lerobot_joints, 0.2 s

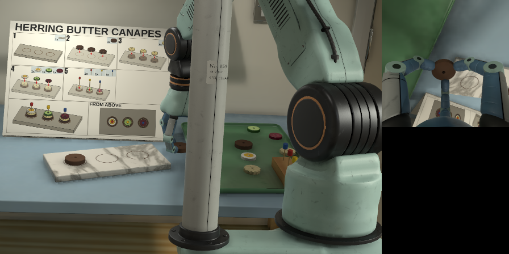R joints -22 35 100 -5 38 -65, 454 196 45, 0 0 -100, -2 100 0, 38, tips 0 -29 133, 22 12 133, -23 13 133. Torso joints 270. Base. Camera -916 326 604, 93 -11 -34, -9 -99 7
{"j1.pos": -22.4, "j2.pos": 34.6, "j3.pos": 100.2, "j4.pos": -5.3, "j5.pos": 38.1, "j6.pos": -65.0, "grip.pos": 27, "thumb_x.pos": 0.0, "thumb_y.pos": -29.5, "thumb_z.pos": 132.8, "index_x.pos": 22.3, "index_y.pos": 12.5, "index_z.pos": 132.8, "middle_x.pos": -22.9, "middle_y.pos": 12.7, "middle_z.pos": 132.9, "t1.pos": 269.7, "forward.pos": 0.0, "left.pos": 0.0, "turn_left.pos": 0.0}

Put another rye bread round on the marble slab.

{"j1.pos": -27.3, "j2.pos": 36.7, "j3.pos": 95.5, "j4.pos": -5.7, "j5.pos": 40.8, "j6.pos": -59.6, "grip.pos": 16, "thumb_x.pos": 0.0, "thumb_y.pos": -25.3, "thumb_z.pos": 131.1, "index_x.pos": 16.5, "index_y.pos": 9.6, "index_z.pos": 130.7, "middle_x.pos": -17.0, "middle_y.pos": 9.9, "middle_z.pos": 130.6, "t1.pos": 269.7, "forward.pos": 0.0, "left.pos": 0.0, "turn_left.pos": 0.0}
